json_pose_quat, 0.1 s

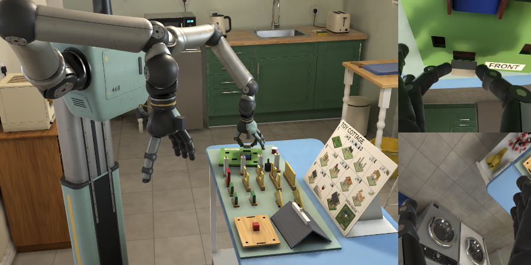R 497 -253 1242, 0 0 -100, 0 100 0, 126, tips 0 -75 145, 23 74 147, 0 74 147, -23 74 147. L 208 678 866, -13 26 -96, -88 -48 -1, 31, tips 0 24 145, 23 -78 145, 0 -25 146, -23 -78 145. Base. Camera 1114 -978 1722, -54 75 -39, 82 57 -3
{"right": {"position": [0.497, -0.253, 1.242], "rotation": [0.001, 0.000, -1.000, 0.001], "gripper": 0.126, "thumb": [0.000, -0.075, 0.145], "index": [0.023, 0.074, 0.147], "middle": [0.000, 0.074, 0.147], "ring": [-0.023, 0.074, 0.147]}, "left": {"position": [0.208, 0.678, 0.866], "rotation": [0.081, -0.852, 0.502, 0.124], "gripper": 0.031, "thumb": [0.000, 0.024, 0.145], "index": [0.023, -0.078, 0.145], "middle": [0.000, -0.025, 0.146], "ring": [-0.023, -0.078, 0.145]}, "base": [0.000, 0.000, 0.000]}

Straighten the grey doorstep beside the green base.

{"right": {"position": [0.496, -0.253, 1.242], "rotation": [0.000, 0.000, -1.000, 0.000]}, "left": {"position": [0.209, 0.677, 0.857], "rotation": [0.100, -0.847, 0.498, 0.158], "gripper": 0.016, "thumb": [0.000, 0.014, 0.142], "middle": [0.000, -0.011, 0.142], "ring": [-0.023, -0.077, 0.145]}}
